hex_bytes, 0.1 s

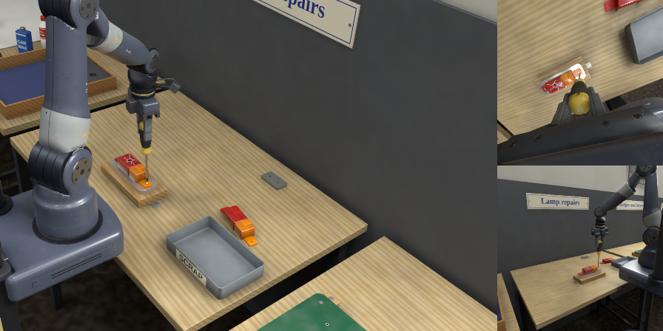R -219 905 1419, 1 100 0, 51 0 -86, 31. Base. Camera 1136, 4 57 82, 100 -8 0

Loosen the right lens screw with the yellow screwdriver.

8047FC8028147F6AC1CDA800800800
